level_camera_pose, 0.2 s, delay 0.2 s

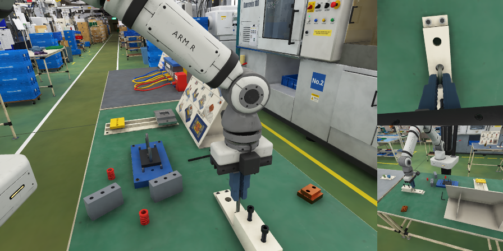R 93 334 394, 1 100 0, 97 -1 26, 8. Base. Camera 405, -2 40 91, 100 4 0
R523584349501600500597499526008 B500500500

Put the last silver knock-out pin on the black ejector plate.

R523580349501600500597499526000
